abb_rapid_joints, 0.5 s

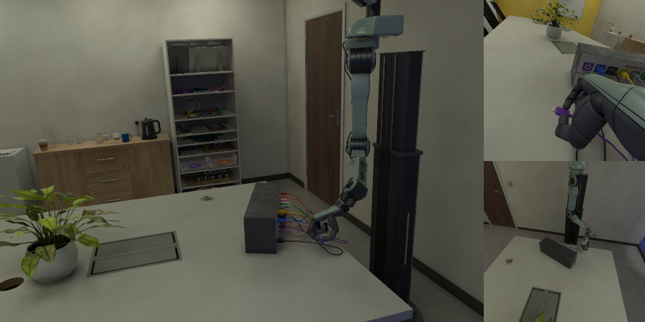R joints -61 -9 86 -44 -65 119, 389 289 838, 23 34 -91, 83 -56 0, 4, tips 22 39 128, 25 70 131, 8 54 76, -13 51 68. Torso joints 841. Base. Camera 927 1598 1574, -16 -95 -26, -98 18 -5
MoveAbsJ [-61.4,-8.6,86.2,-44.0,-65.1,118.7], vmax, fine, tool0;
g_MoveTo 3.7;
Set_thumb [22.4,39.0,128.0];
Set_index [24.6,69.9,130.8];
Set_middle [7.8,53.7,76.1];
Set_ring [-13.5,51.4,67.7];
Set_torso [841.4];
Set_base [0.0,0.0,0.0];

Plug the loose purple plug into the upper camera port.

MoveAbsJ [-59.9,-4.9,85.0,-44.5,-79.8,131.4], vmax, fine, tool0;
g_MoveTo 0.0;
Set_thumb [23.6,50.0,123.0];
Set_index [26.2,59.9,124.7];
Set_middle [7.8,53.0,76.5];
Set_ring [-13.4,51.0,67.5];
